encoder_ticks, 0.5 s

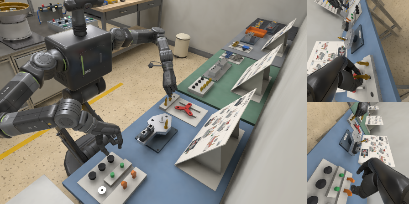R joints 65 68 -49 110 91 -63 -46, 489 -275 997, 41 -11 -91, 26 96 0, 22, tips 15 21 124, 15 73 125, 6 44 74, -10 41 66, -21 39 60. L joints 60 77 -63 128 71 -48 -20, 425 257 918, 36 17 -92, -42 91 0, 0, tips 15 -36 124, 16 -57 125, 7 -44 67, -9 -40 60, -21 -39 54. Torso joints 270. Base. Camera 847 -593 1613, -42 66 -63, 81 58 7
2789,2822,1488,3304,3082,1327,1527,22,15,21,124,15,73,125,6,44,74,-10,41,66,-21,39,60,2735,2925,1331,3499,2850,1498,1820,0,15,-36,124,16,-57,125,7,-44,67,-9,-40,60,-21,-39,54,270,0,0,2048

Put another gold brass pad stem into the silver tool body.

2789,2822,1488,3304,3082,1327,1527,23,15,20,124,15,73,125,6,44,74,-10,41,66,-21,39,60,2880,2780,1347,3516,2846,1312,1963,0,16,-47,121,18,-47,121,7,-45,63,-10,-41,58,-21,-40,52,270,0,0,2048
